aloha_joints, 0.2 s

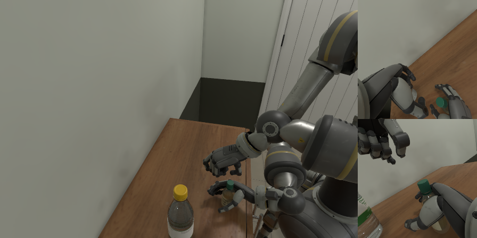R joints 37 8 -53 74 133 96 -14, 630 -136 46, 89 -20 -42, -17 -98 11, 52, tips 13 7 105, 18 72 106, 3 72 105, -10 72 102, -23 75 92. L joints 79 7 -80 77 51 -60 32, 622 -137 152, -1 0 -100, -77 64 1, 27, tips 13 -12 91, 13 -66 91, 5 -37 63, -8 -34 55, -18 -33 51. Torso joints 259. Camera 922 158 581, -42 -74 -52, -87 49 -1
[1.384, 0.124, -1.398, 1.337, 0.887, -1.051, 0.558, 0.34, 0.013, -0.012, 0.091, 0.013, -0.066, 0.091, 0.005, -0.037, 0.063, -0.008, -0.034, 0.055, -0.018, -0.033, 0.051, 0.638, 0.140, -0.933, 1.286, 2.316, 1.680, -0.245, 0.65, 0.013, 0.007, 0.105, 0.018, 0.072, 0.106, 0.003, 0.072, 0.105, -0.010, 0.072, 0.102, -0.023, 0.075, 0.092, 0.259]

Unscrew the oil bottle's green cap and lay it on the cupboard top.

[1.384, 0.124, -1.398, 1.337, 0.886, -1.051, 0.558, 0.34, 0.013, -0.012, 0.091, 0.013, -0.066, 0.091, 0.005, -0.037, 0.062, -0.008, -0.034, 0.055, -0.017, -0.032, 0.050, 0.617, 0.148, -0.939, 1.304, 2.287, 1.682, -0.203, 0.65, 0.013, 0.007, 0.104, 0.018, 0.071, 0.106, 0.003, 0.072, 0.105, -0.010, 0.072, 0.102, -0.023, 0.074, 0.092, 0.259]
